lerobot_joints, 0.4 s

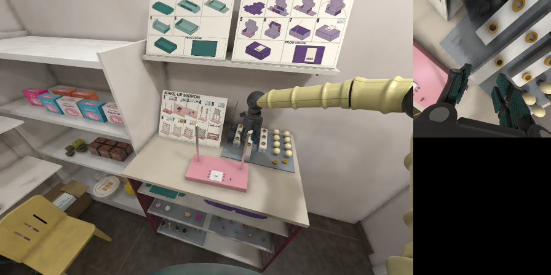R joints 114 34 53 92 111 68 28, 812 -185 118, -1 0 -100, 32 -95 -1, 52. Torso joints 676. Base. Camera 136 4 676, 78 4 -63, 5 -100 0
{"j1.pos": 113.8, "j2.pos": 34.3, "j3.pos": 52.5, "j4.pos": 92.2, "j5.pos": 110.9, "j6.pos": 67.7, "j7.pos": 28.4, "grip.pos": 46, "t1.pos": 676.2, "forward.pos": 0.0, "left.pos": 0.0, "turn_left.pos": 0.0}

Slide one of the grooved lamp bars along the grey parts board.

{"j1.pos": 112.0, "j2.pos": 34.8, "j3.pos": 50.5, "j4.pos": 82.6, "j5.pos": 112.7, "j6.pos": 67.8, "j7.pos": 35.5, "grip.pos": 46, "t1.pos": 676.2, "forward.pos": 0.2, "left.pos": 0.0, "turn_left.pos": 0.0}
